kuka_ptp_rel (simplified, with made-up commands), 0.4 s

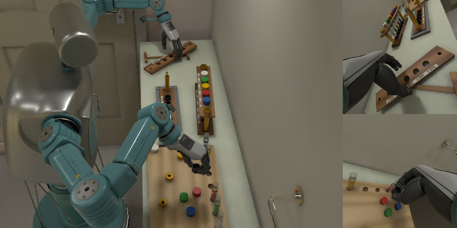R joints 140 64 -108 131 68 -93 98, 500 -301 152, 14 1 -99, 83 -55 11, 19, tips 16 30 124, 22 64 125, 4 64 125. L joints 110 86 -93 97 117 -66 -47, 483 423 48, 0 0 -100, -61 80 0, 68, tips 15 -5 124, 21 -88 126, 5 -88 125. Torso joints 191. Base. Camera 367 -965 1066, 6 70 -72, 100 -8 0

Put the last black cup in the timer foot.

R: PTP_REL {A1 1.37, A2 -12.67, A3 3.73, A4 2.18, A5 6.29, A6 1.90, A7 5.54}
R: GRIP(4.0)
R: SET_middle({middle_x -0.5, middle_y 1.8, middle_z 1.2})
L: PTP_REL {A1 0.18, A2 0.08, A3 0.12, A4 0.10, A5 -0.03, A6 -0.18, A7 0.13}
L: GRIP(67.4)
SET_torso({t1 -1.1})
